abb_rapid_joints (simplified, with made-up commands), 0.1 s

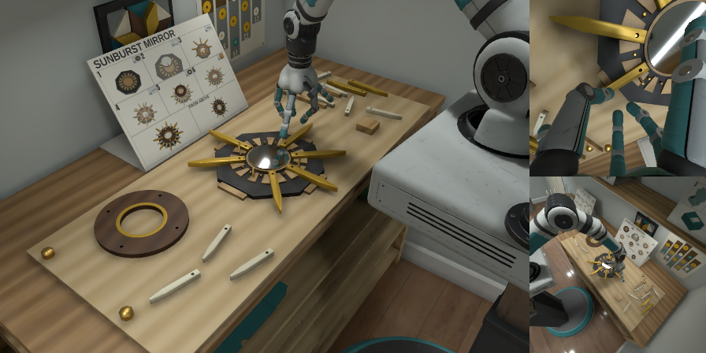R joints 15 49 97 0 34 -22, 596 -141 92, 1 0 -100, 99 12 1, 29, tips 0 -22 147, 113 -36 129, 13 18 147, -13 18 147, -113 -37 129. Torso joints 788. Base. Camera -91 704 743, 54 -57 -62, -72 -69 1
MoveAbsJ [15.0,49.1,96.7,0.5,33.7,-22.1], v10, fine, tool0;
g_MoveTo 28.5;
Set_thumb [0.0,-21.9,146.7];
Set_index [112.6,-36.3,129.4];
Set_middle [13.0,18.3,147.4];
Set_ring [-13.0,18.2,147.2];
Set_little [-112.9,-36.7,129.0];
Set_torso [787.9];
Set_base [0.0,0.0,0.0];

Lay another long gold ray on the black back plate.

MoveAbsJ [15.2,49.6,94.9,0.0,35.5,-21.4], v80, fine, tool0;
g_MoveTo 27.8;
Set_thumb [0.0,-21.7,146.7];
Set_index [112.7,-37.1,129.0];
Set_middle [13.2,18.3,147.4];
Set_ring [-13.2,18.1,147.2];
Set_little [-113.1,-36.7,129.3];
Set_base [0.1,0.0,0.0];
